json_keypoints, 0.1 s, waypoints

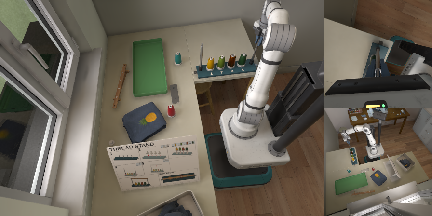R -97 -427 996, 0 0 -100, -40 92 0, 14. Base. Camera 439 497 1907, 6 -52 -85, -99 7 -11
{"arm": {"points": [-96.9, -427.5, 1116.1, -90.3, -442.8, 996.1, -103.7, -412.0, 996.1]}, "base": [0.0, 0.0, 0.000]}

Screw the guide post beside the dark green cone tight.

{"arm": {"points": [-98.4, -428.8, 1117.0, -100.0, -442.8, 997.0, -96.8, -414.5, 997.0]}, "base": [-0.3, 0.0, 0.000]}
